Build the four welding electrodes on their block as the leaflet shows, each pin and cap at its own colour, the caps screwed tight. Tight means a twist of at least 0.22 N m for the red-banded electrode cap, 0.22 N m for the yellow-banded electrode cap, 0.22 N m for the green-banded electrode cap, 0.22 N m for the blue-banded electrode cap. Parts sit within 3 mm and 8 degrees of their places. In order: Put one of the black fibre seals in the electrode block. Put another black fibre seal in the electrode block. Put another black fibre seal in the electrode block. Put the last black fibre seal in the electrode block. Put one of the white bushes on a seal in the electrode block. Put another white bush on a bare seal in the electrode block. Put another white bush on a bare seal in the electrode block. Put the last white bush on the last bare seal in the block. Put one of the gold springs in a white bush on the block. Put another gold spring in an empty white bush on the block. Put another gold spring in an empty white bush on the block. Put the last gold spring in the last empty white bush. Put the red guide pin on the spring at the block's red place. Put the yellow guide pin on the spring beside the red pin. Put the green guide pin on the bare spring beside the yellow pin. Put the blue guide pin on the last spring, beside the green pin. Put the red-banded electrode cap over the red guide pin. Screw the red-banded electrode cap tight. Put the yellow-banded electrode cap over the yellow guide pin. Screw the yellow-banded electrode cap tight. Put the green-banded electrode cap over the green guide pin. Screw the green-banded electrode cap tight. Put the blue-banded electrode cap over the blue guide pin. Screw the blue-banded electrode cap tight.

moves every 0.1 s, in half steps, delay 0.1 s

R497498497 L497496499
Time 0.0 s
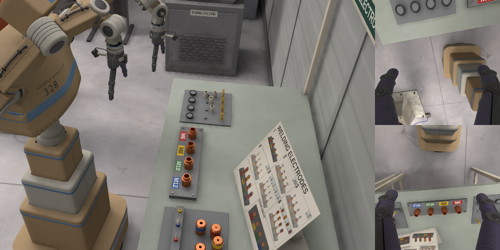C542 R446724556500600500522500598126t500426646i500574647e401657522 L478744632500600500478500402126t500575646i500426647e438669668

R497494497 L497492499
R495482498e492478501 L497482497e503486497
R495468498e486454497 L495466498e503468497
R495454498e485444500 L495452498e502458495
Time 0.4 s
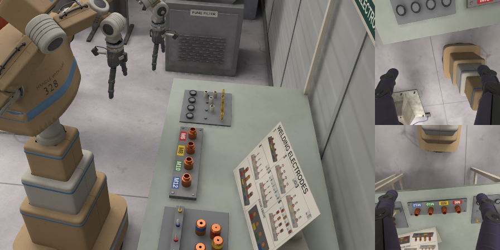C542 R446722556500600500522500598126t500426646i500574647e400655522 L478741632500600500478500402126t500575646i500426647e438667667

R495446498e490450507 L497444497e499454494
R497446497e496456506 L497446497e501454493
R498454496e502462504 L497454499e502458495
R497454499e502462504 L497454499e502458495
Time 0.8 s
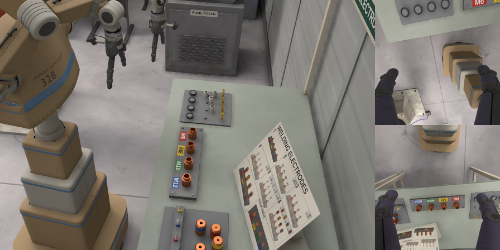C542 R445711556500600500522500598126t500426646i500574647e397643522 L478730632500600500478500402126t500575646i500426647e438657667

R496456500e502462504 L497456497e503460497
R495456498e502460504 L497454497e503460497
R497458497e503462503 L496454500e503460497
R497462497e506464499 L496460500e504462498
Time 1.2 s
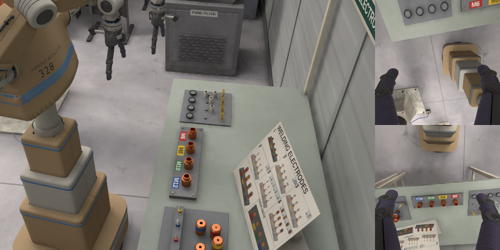C542 R445701556500600500522500598126t500426646i500574647e396634523 L478721632500600500478500402126t500575646i500426647e438648667

R497474497e509470496 L497476497e506472499
R497490497e506488499 L497490497
hold
hold
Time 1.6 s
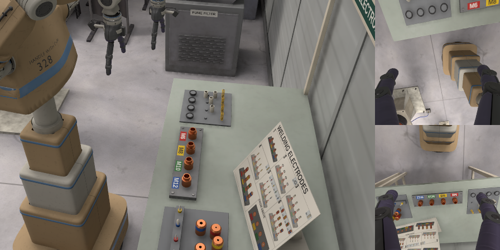C542 R446697556500600500522500598126t500426646i500574647e398627522 L478717632500600500478500402126t500575646i500426647e438642667

hold
hold
hold
B504499499
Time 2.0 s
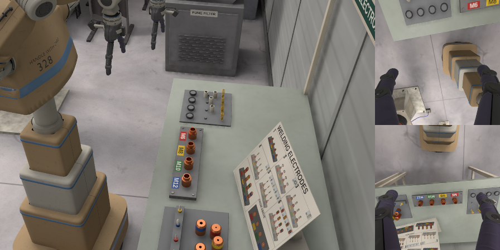C542 R446697556500600500522500598126t500426646i500574647e397627522 L478717632500600500478500402126t500575646i500426647e438642667

B509498497
B514496494
B520495492
B525494491
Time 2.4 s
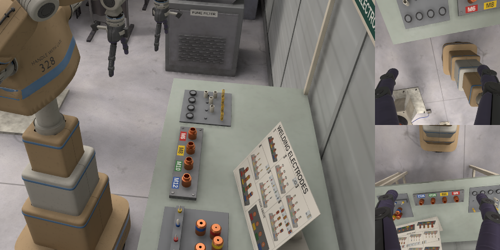C542 R449697553500600500523500597126t500426646i500574647e400627520 L483717629500600500477500403126t500575646i500426647e442642664

B529492489
B533491487
B537491486
B539490485
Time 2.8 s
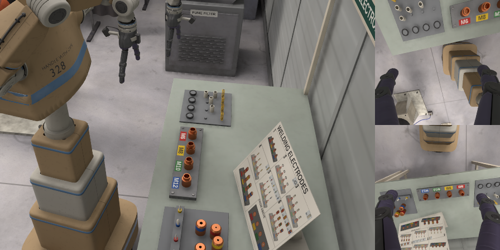C542 R461697544500600500526500596126t500426646i500574647e410627512 L497717618500600500474500404126t500575646i500426647e456642656

B540489485
B542489484
B543489484
B542489484
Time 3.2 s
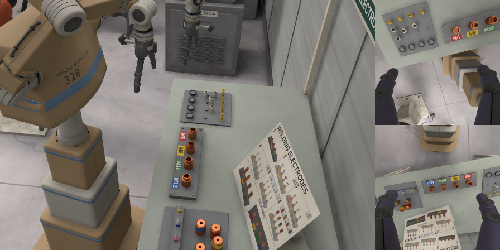C542 R476697530500600500531500595126t500426646i500574647e423627502 L515717603500600500469500405126t500575646i500426647e476642643

B540490485
B539490485
B536491486
B532492488
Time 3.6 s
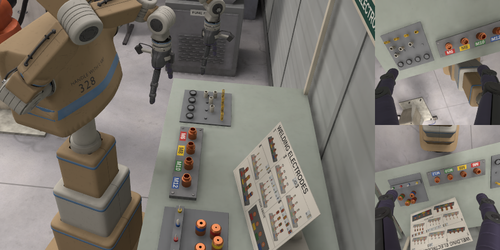C542 R488697518500600500535500594126t500426646i500574647e435627491 L530717589500600500465500406126t500575646i500426647e495642630

B529493489
B524494491
B520495493
B513496495
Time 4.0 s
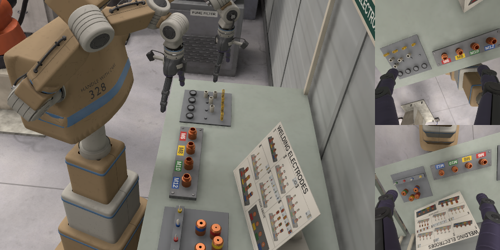C542 R498697507500600500538500592126t500426646i500574647e444627482 L543717577500600500462500408126t500575646i500426647e508642619

B508498497
hold
hold
hold
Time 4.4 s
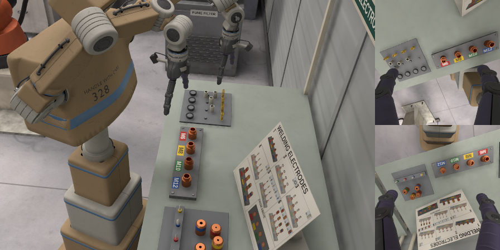C542 R500697505500600500539500592126t500426646i500574647e446627480 L546717574500600500461500408126t500575646i500426647e512642616

hold
hold
hold
hold
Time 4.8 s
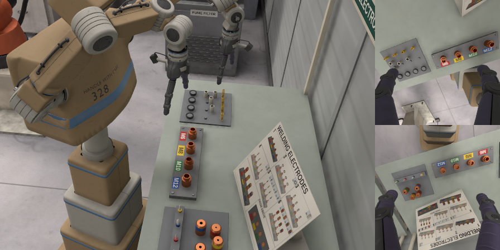C542 R500697505500600500539500592126t500426646i500574647e447627480 L546717574500600500461500408126t500575646i500426647e513642616

hold
R487508484500496500500 L490514507500494500500t500492500i500508500e501504506
R478520464500494500500 L484534513500486500500t500488500i500512500e501508517
R466532441500490500500 L477556523500476500500t500489500i500512500e500514530
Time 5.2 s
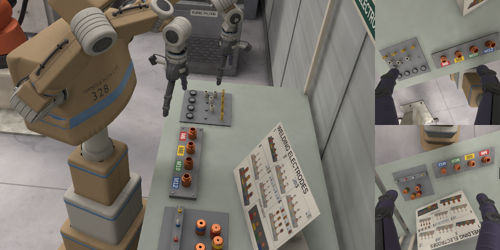C542 R499699503500600500537500593126t500426646i500574647e447627478 L545719575500600500464500407124t500570646i500430647e512642617

R457542425500486500500 L471574530500470500500t500491500i500511500e505528541
R454548418500484500500 L467582534499466498500t500493500i500511500
R453548416500482500500 L466584537499466498500i500511500
R453546420500484500500 L467582536500468500500t500495500i500511500
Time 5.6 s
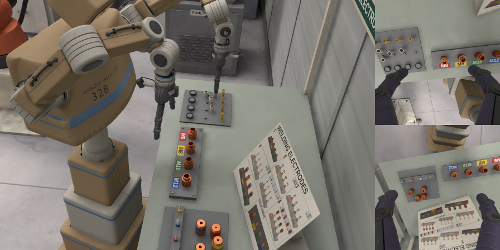C542 R491709487500600500527500596126t500426646i500574647e445627457 L539736582500600500487500401097t500558646i500445647e513648625

R453546420500484500500 L467584536500468500500t500494500i500511500
R454546418498484501500e471516432 L467584536500466500500t500493500i500511500
R454546418498484501500e469516439 L467582536499466498500t500492500i500511500
R454548418500484500500e467522438 L465582541499466498500t500492500i500512500e499570538
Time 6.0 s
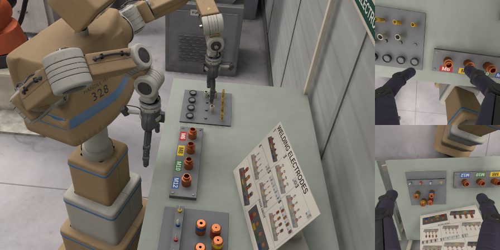C542 R483718471500600500516500599126t500426646i500574647e439631439 L534753589500600500508500400080t500552646i500456647e515659633

R455546419500484500500 L464578542500468500500t500492500i500505500e494574542
R454546418498484501500 L461576545500466500500t500492500i500505500e487572540
R454546418498484501500e465548434 L458570549499466498500t500492500i500504500e478562544
R453548416498484501500e463556433 L456570554499466498500t500494500i500501500e470558548
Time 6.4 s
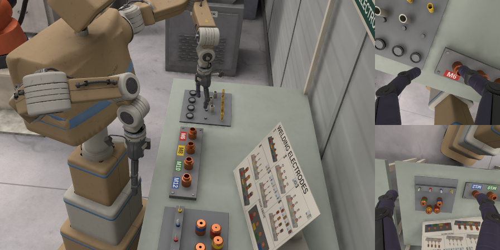C542 R472730451500600500502500600126t500426646i500574647e430636425 L525773599500600500536500407060t500541646i500465647e513674642

R454548418500484500500e457556440 L455566552500468500500t500493499i500514497e466550543
R462540431500486500500e462550453 L461556545500472500500t500496500i500501500
R467532444498490501500e471540467 L470546537499478498500t500491498i500512497
R476522460497492499500 L481532526501486497500t500498500i500495501
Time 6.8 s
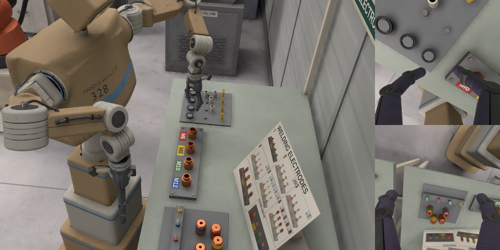C542 R464740435500600502491498600126t500426646i500574647e420648412 L517787610499600500557500418045t500534646i500472646e506685651

R484512474497494499500 L487522516
R491506484 L491514508500498500500e495512504
R494502492 L494506502e495512504
R497500497
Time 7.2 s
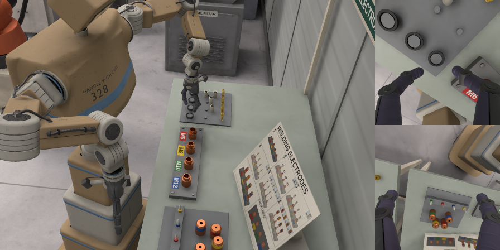C542 R461743430500600500488500599126t500426646i500574647e416652408 L515792613500600501560501420047t500532646i500469647e504688654

L498498501
hold
L497498499
hold
hold
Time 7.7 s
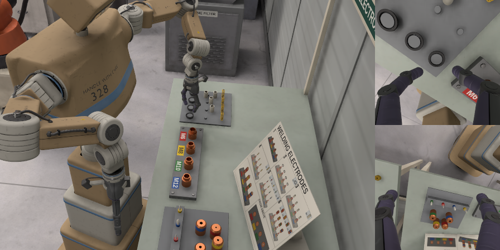C542 R461743430500600500488500599126t500426646i500574647e416653408 L515792613500600500560500420047t500532646i500468647e504689654

R496496500 L496496500
L496494500
R496496500
hold
hold
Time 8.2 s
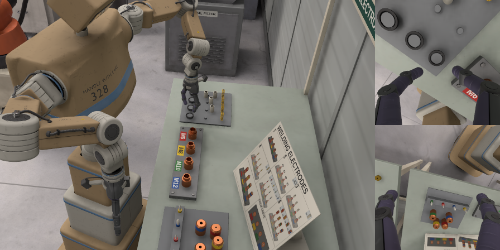C542 R461743430500600500488500599126t500426646i500574647e415652408 L514792613500600500560500420047t500532646i500468647e504688654

L499516503
L500534504
L500542504
L500544504
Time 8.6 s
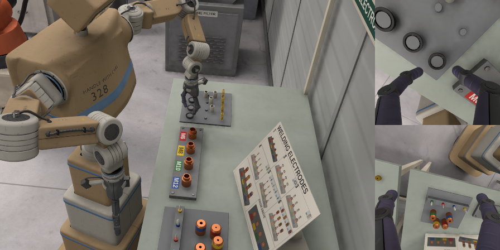C542 R461743430500600500488500599126t500426646i500574647e415652408 L514796613500600501560501420047t500532646i500468647e504690653

L499536503
L498522501t500494500i500505500
L497512499t500490500
L497506499t500495500i500505500
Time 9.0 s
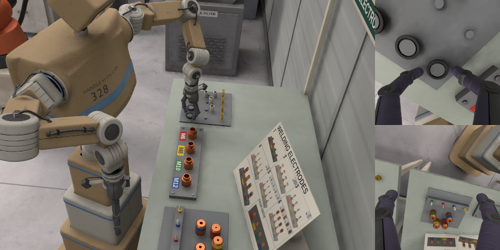C542 R461743430500600500488500599126t500426646i500574647e415652408 L515804614500600501560501420043t500530646i500470647e506694651

Lt500495500i500505500
Lt500500501i500505500
Lt500499500i500501500
Lt500489496i500516495
Lt500479491i500528488
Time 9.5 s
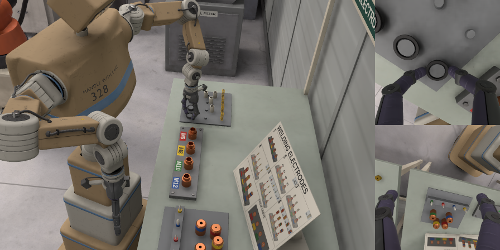C542 R461743430500600500488500599126t500426646i500574647e415652408 L515805614500600500560500420034t500525647i500474647e506695650

Lt500477491i500532486
Lt500479492i500531487
Li500530488
L498494501t500480493
L497476499t500481493i500529488
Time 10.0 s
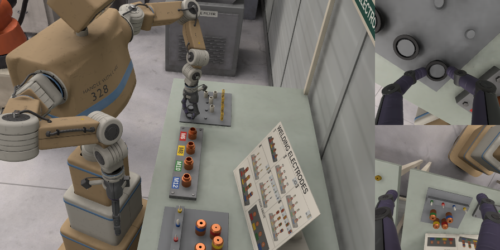C542 R461743430500600500488500599126t500426646i500574647e415652408 L515805614500600500560500420030t500523645i500476646e506695650

L499458492i500529489
L497446462i500528489
L495440428
L495450407e557486430
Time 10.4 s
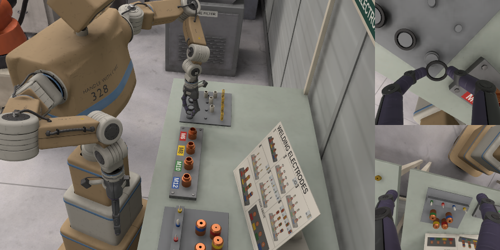C542 R461743430500600500488500599126t500426646i500574647e415652408 L514796608500600500560500420030t500523645i500476646e506692651

L494464396
L495476391
R496498502 L494484394
L493490392
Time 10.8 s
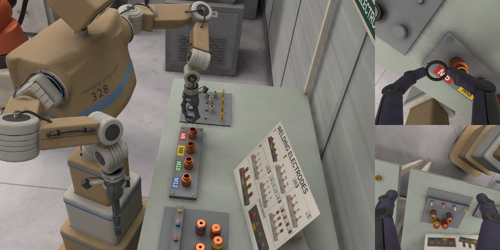C542 R461743430500600500488500599126t500426646i500574647e416652408 L514789586500600501560500420030t500523645i500476646e518690633

L494494389
L491496388
L493496392
L495496391
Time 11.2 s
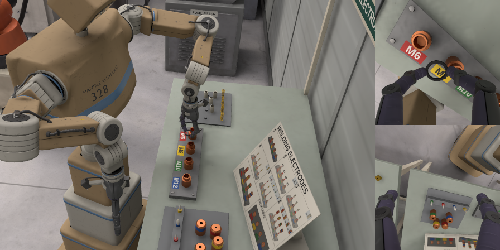C542 R461743430500600500488500599126t500426646i500574647e415652408 L513788561500600501560501420030t500523645i500476646e525692609

L495496393e491498393
L495496393
L496496395
L493496392
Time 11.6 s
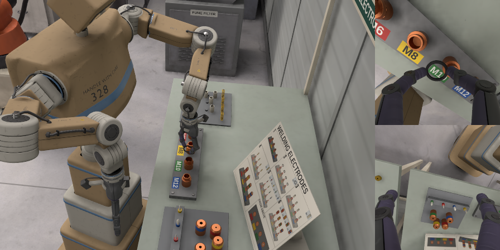C542 R461743429500600500488500599126t500426646i500574647e415652408 L513788540500600501560501420030t500523645i500476646e523693585

L494498396497500499500
L494500411
L496502430
L498508455
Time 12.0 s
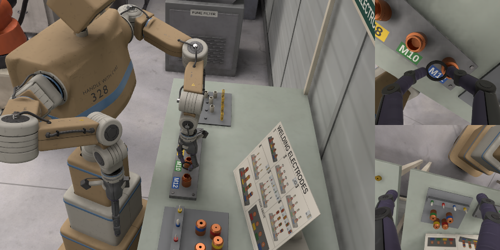C542 R461743429500600500488500599126t500426646i500574647e415652408 L511788518499600501560501420030t500523645i500476646e514694565

L500512474
L499510487
L498506496
hold
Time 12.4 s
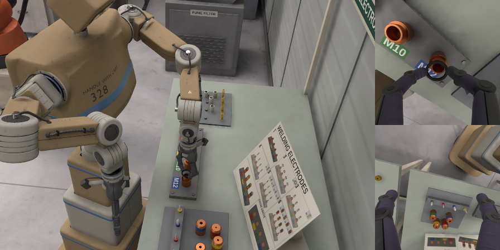C542 R461743430500600500488500599126t500426646i500574647e416652408 L511791510500600501560501420030t500523645i500476646e509696557

hold
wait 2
L500498504
L501498506
L499496509
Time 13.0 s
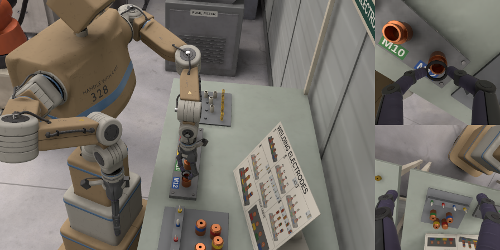C542 R461743429500600500488500599126t500426646i500574647e415652408 L512792510500600500560500420030t500523645i500476646e508696557

hold
hold
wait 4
L499500503
L499504498
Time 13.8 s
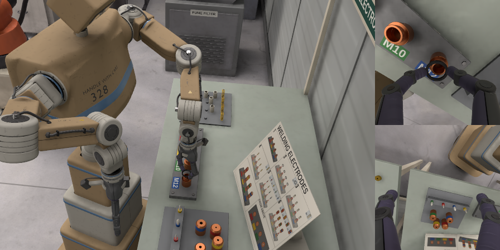C542 R461743429500600500488500599126t500426646i500574647e415652408 L512791510500600500560500420030t500523645i500476646e509696558

L498506496
L498504501
L497504503
L498504505
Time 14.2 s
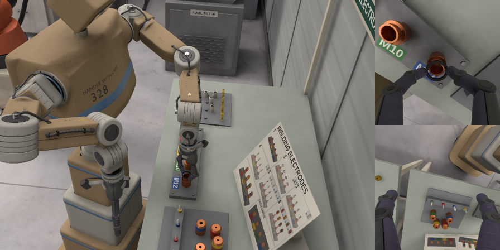C542 R461743429500600500488500599126t500426646i500574647e415652408 L512793509500600500560500420030t500523645i500476646e508697556

L500502504
L499500503
L497502503
L497504503
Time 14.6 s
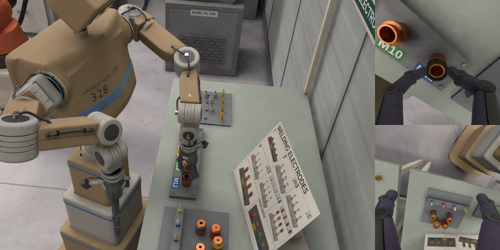C542 R461743430500600500488500599126t500426646i500574647e415652408 L512794510500600500560500420030t500523645i500476646e507698556

L499504503
L499504503
L500504504
hold
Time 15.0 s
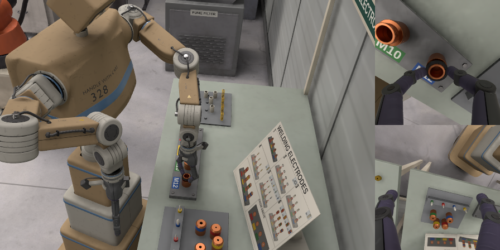C542 R461743429500600500488500599126t500426646i500574647e415652408 L512795509500600500560500420030t500523645i500476646e507699556

L497498503
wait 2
Lt500488496i500519494
Lt500497499i500505499
Lt500502500i500499500
Lt500503500i500497500
Lt500506500i500495500
